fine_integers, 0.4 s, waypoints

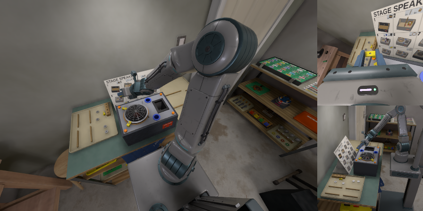R 523 123 1137, 62 56 -55, 37 -83 -42, 31. Base. Camera -7 118 1599, 58 -27 -77, -42 -91 0
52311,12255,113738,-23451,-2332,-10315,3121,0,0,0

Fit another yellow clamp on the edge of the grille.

48872,3127,110157,-23042,-7023,-12381,47,0,0,-2
